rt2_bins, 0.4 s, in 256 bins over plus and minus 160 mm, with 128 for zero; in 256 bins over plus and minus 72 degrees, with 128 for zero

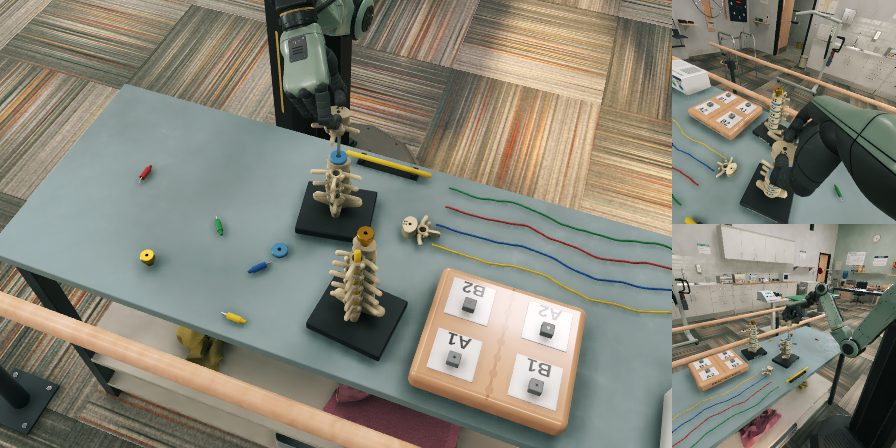R 336 -432 278, 38 18 -91, 49 -87 4, 13, tips 22 33 129, 23 77 131, 8 54 76, -14 52 68. Base. Camera 867 -1078 1097, -38 46 -81, 77 64 1

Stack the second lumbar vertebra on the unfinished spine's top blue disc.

0 128 128 123 128 128 128 255 128 128 128 128 128 128 128 128 128 128 128 128 128 128 128
